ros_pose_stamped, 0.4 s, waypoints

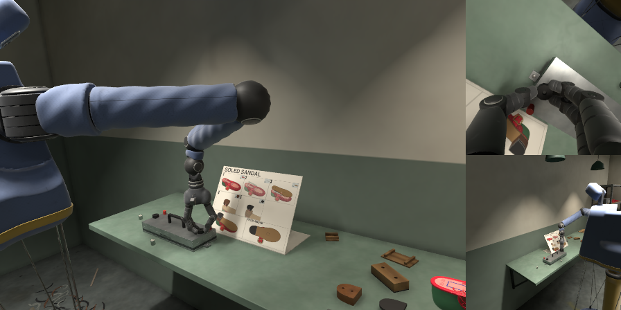R 603 -269 72, 0 0 -100, -45 89 0, 19, tips 0 -22 176, 15 19 177, -15 21 177. Base. Camera -291 -1168 620, 77 61 -20, 60 -79 -8
pose: {position: {x: 0.6033, y: -0.2690, z: 0.0723}, orientation: {x: 0.230, y: -0.973, z: 0.001, w: 0.001}}
gripper: {position: 0.0191}
thumb: {thumb_x: 0.0000, thumb_y: -0.0218, thumb_z: 0.1759}
index: {index_x: 0.0152, index_y: 0.0187, index_z: 0.1770}
middle: {middle_x: -0.0152, middle_y: 0.0211, middle_z: 0.1775}
base: {forward: 0.0000, left: 0.0000, turn_left: 0.000}

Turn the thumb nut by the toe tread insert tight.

pose: {position: {x: 0.6028, y: -0.2675, z: 0.0728}, orientation: {x: -0.172, y: -0.985, z: 0.000, w: 0.002}}
gripper: {position: 0.0046}
thumb: {thumb_x: 0.0000, thumb_y: 0.0011, thumb_z: 0.1657}
index: {index_x: 0.0152, index_y: 0.0041, index_z: 0.1716}
middle: {middle_x: -0.0152, middle_y: 0.0007, middle_z: 0.1695}
base: {forward: 0.0000, left: -0.0004, turn_left: 0.000}
